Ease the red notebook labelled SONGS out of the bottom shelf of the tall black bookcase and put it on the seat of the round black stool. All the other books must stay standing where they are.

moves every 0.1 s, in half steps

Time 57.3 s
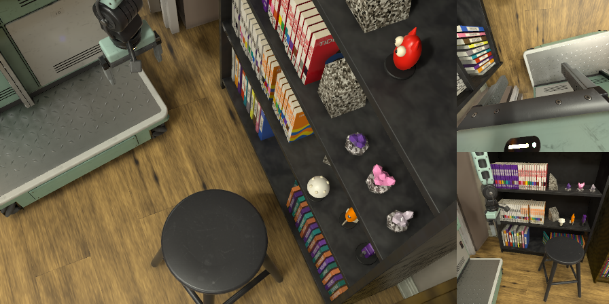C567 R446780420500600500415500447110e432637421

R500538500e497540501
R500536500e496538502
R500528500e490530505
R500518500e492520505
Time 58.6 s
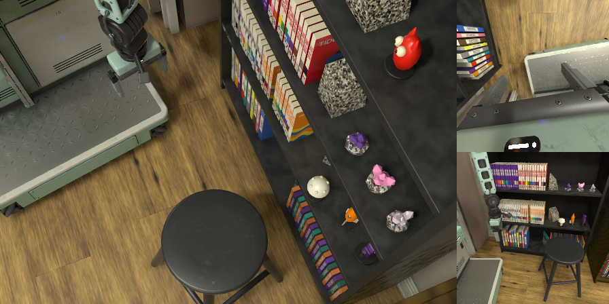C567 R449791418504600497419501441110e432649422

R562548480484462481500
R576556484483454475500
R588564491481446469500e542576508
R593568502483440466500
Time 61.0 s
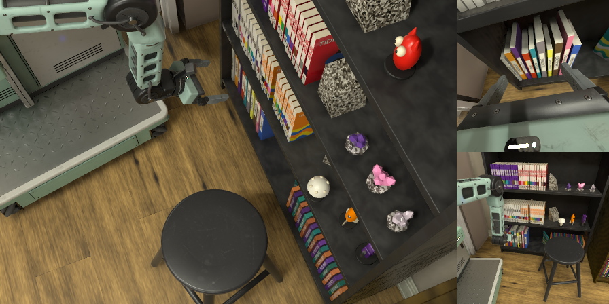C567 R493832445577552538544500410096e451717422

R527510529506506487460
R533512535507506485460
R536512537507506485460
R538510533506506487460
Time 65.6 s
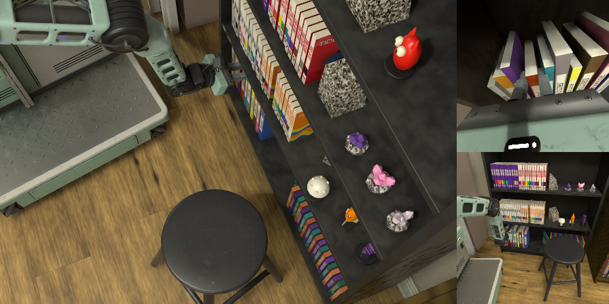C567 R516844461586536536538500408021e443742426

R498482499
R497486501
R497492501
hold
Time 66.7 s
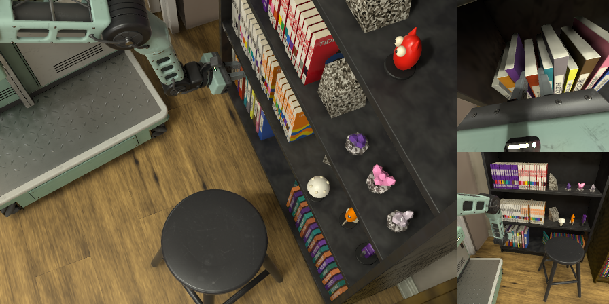C567 R513842460586536536538500408021e445739426

R470490488
R458484483e507476500
R451478481e508470503
R449472480e510468499
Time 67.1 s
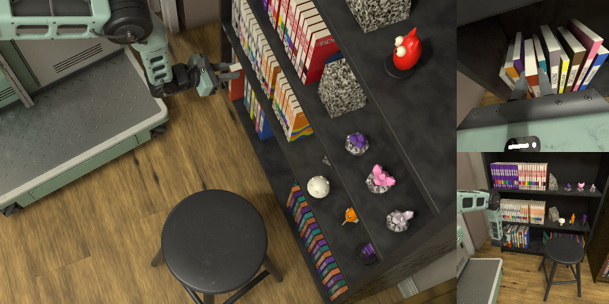C567 R504838456586536536538500408021e447734426

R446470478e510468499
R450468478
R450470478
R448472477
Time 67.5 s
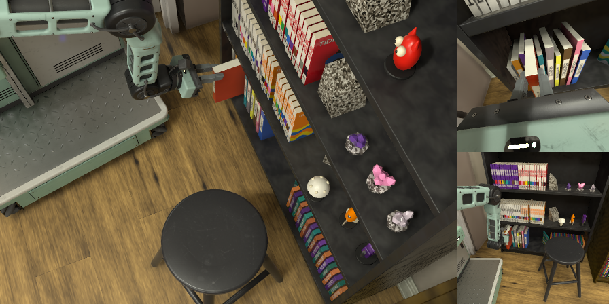C567 R493832451586536536538500408021e449727426

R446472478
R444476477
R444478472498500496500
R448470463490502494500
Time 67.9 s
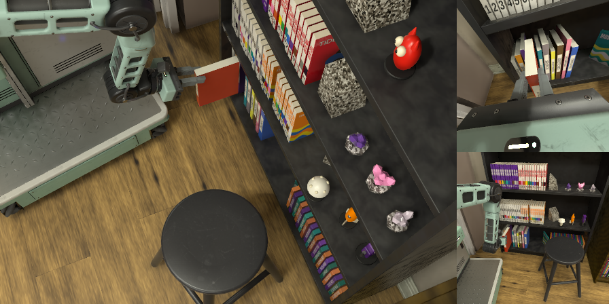C567 R481827445587536535538498408021e450723424

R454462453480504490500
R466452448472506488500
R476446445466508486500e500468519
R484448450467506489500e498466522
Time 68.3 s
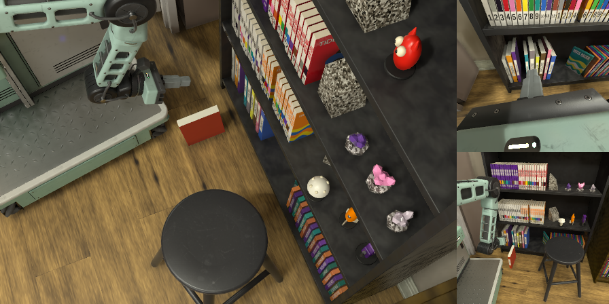C567 R474817434591534524533475409000e450718426

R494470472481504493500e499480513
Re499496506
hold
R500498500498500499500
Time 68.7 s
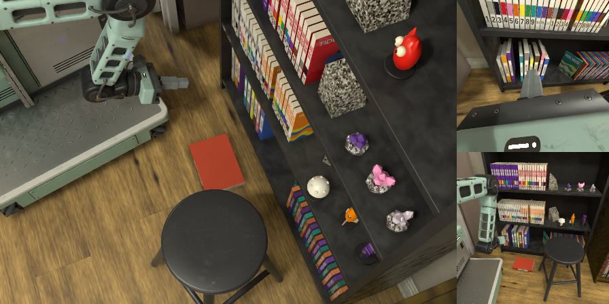C567 R473814432592534521531470410000e450715428

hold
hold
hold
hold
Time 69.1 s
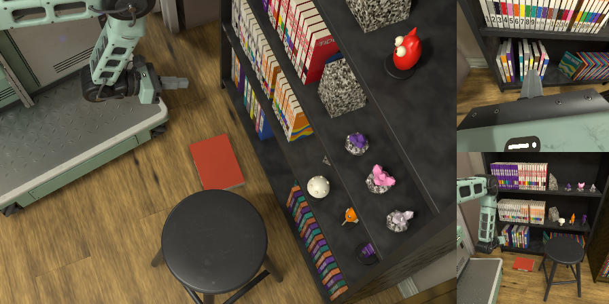C567 R473814432592534521531469410000e450715428

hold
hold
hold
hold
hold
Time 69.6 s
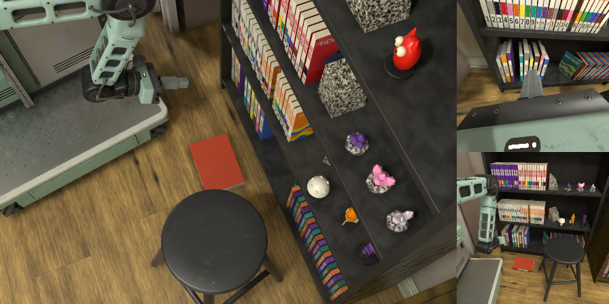C567 R473814432592534521531469410000e450715428

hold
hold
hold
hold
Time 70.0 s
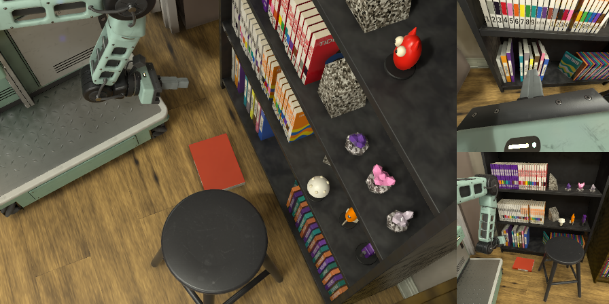C567 R473814432592534521531469410000e450715428

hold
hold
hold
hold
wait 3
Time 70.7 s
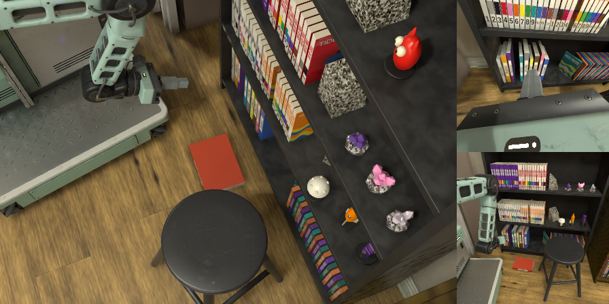C567 R473814432592534521531469410000e450715428

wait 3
R500504496496498500500
R504514490490496501500e503506488
R505528484480492502500e506514471
R508540476473488502500e507522462
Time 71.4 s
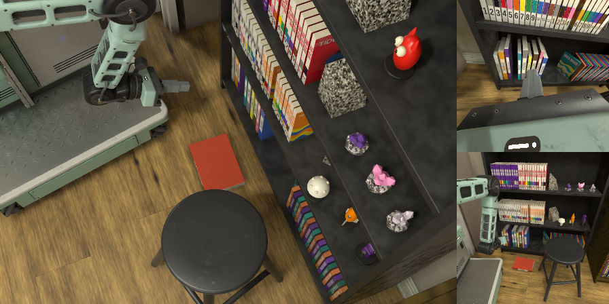C567 R474817430591536521534462414000e450717425

R507552469466482502500e507528455
R507558462458478502500e507532440
R504566455454474502500e505534435
R502570452450470502500e501538434
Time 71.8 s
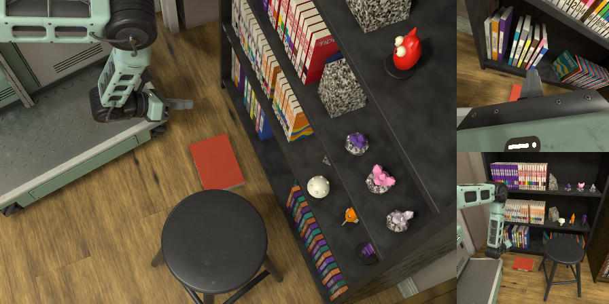C567 R476830422587543523547440435000e452724414

R497572448448466500500e498536431
R492570448448464500500e494538430
R488570448448462500500e491538428
R485566448451462500500e487536433
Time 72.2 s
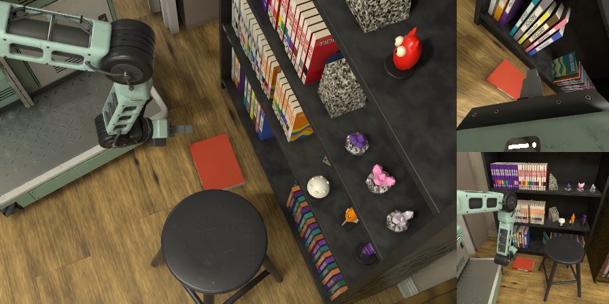C567 R474845411581553527559422476000e450732399

R482558453456464499500e487532442
R480550460463468498500e486528451
R482540468471472498500e486524458
R485530474475478499500e489516469
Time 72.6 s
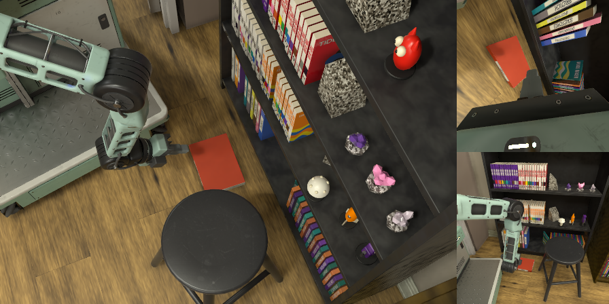C567 R471857402575560530559420513000e447739388

R490520482484486499500e493510481
R494510491493492500500e496506491
hold
hold
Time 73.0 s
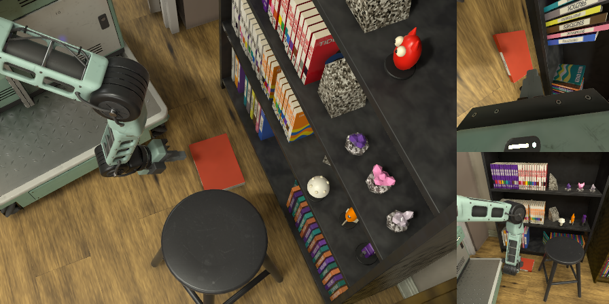C567 R469860400573562531557421524000e446741385

R502498501
hold
hold
R500498500
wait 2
R499498502
R499504502e500506500
R500516500e500518500
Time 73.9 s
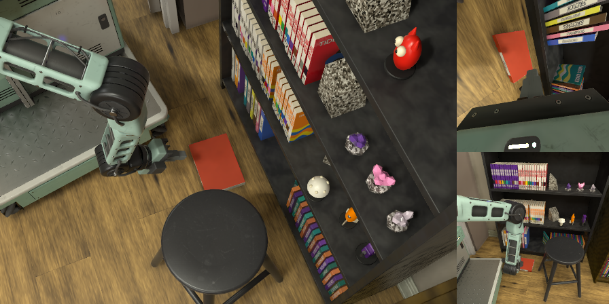C567 R469860400573562531557421523000e446741385

R500532500e500534500
R500544500e498546499
R500552500e496554500
R500548500e497550501
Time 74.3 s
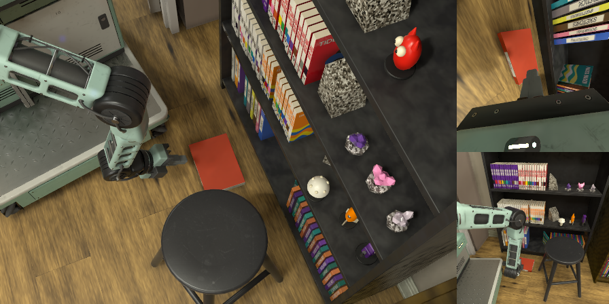C567 R469869400573562531557421523000e446750385

R500540500e500542500
R500538500e502538501
R500540500e500542500
R500540500e500542500
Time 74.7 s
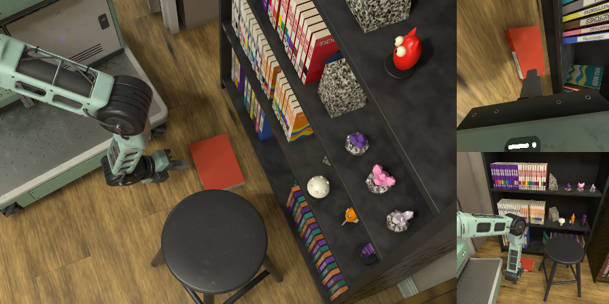C567 R469879400573562531557421523000e446759385

R500540500e500540500
R500540500e500540500
R500540500e500540500
R500534500e503536499
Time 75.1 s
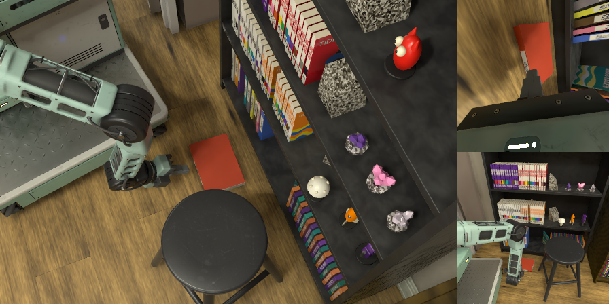C567 R469888400573562531557421523000e446768385

R500524500e506526499
hold
hold
hold
